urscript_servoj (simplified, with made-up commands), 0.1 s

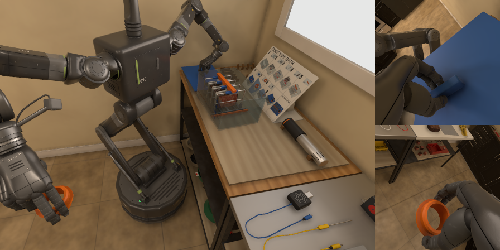R joints 39 120 -36 106 108 -51 10, 349 -549 296, 0 0 -100, 98 -18 0, 67, tips 15 6 125, 24 88 125, 7 88 126, -10 43 56, -22 42 51. L joints 50 120 -99 97 -57 80 13, 1 574 50, -1 -2 -100, 60 80 -2, 11, tips 16 -34 124, 24 -60 125, 6 -59 125, -10 -43 56, -22 -42 51. Torso joints 283. Base. Camera 705 -554 719, -44 61 -66, 79 62 4
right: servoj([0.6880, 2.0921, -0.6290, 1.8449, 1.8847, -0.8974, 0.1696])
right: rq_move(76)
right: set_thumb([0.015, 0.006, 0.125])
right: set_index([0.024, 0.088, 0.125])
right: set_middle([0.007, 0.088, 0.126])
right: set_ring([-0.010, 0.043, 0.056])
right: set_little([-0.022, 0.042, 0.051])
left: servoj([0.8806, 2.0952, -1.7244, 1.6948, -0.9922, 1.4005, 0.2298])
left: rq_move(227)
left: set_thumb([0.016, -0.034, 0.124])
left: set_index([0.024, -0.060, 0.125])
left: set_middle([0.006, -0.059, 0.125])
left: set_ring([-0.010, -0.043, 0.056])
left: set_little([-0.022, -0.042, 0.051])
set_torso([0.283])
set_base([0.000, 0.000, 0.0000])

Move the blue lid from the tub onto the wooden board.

right: rq_move(115)
right: set_thumb([0.016, 0.022, 0.124])
right: set_index([0.023, 0.081, 0.125])
right: set_middle([0.007, 0.080, 0.125])
right: set_ring([-0.010, 0.044, 0.055])
right: set_little([-0.021, 0.041, 0.051])
left: servoj([0.8802, 2.0863, -1.7344, 1.6913, -0.9917, 1.3883, 0.2288])
left: rq_move(255)
left: set_thumb([0.017, -0.053, 0.117])
left: set_index([0.022, -0.050, 0.122])
left: set_middle([0.005, -0.049, 0.121])
left: set_ring([-0.011, -0.043, 0.056])
left: set_little([-0.021, -0.041, 0.052])
